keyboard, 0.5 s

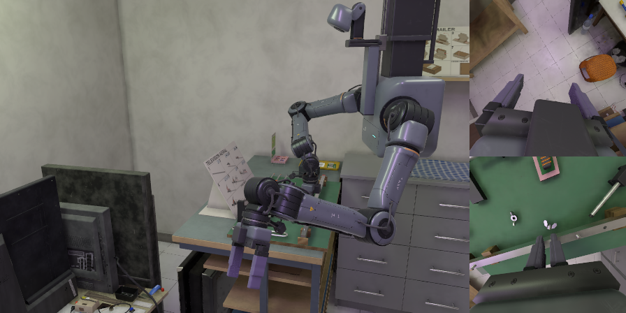R 315 697 1548, 0 100 0, 45 0 89, 14. L 10 527 779, -24 88 -41, -46 26 85, 94. Base. Camera 769, -1 28 96, 100 2 0

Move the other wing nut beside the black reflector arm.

R> a32 f28 w16 e1
